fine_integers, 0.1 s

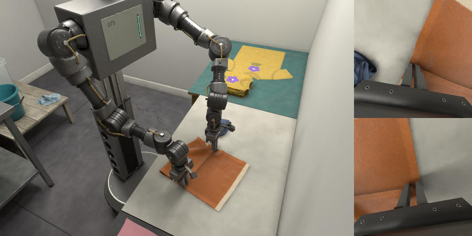R 530 -138 820, 12 6 -99, 1 -100 -5, 15. L 529 122 822, 13 -5 -99, 18 -98 7, 7. Base. Camera 913 -632 1772, -48 57 -67, 79 62 -3
52970,-13762,82002,-30805,-122,-1934,1477,52918,12212,82165,30658,2819,1875,730,0,0,0

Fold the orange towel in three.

54615,-14170,84582,-30841,-134,-2191,2954,54420,12677,84545,30652,2809,2172,2959,-3,0,0
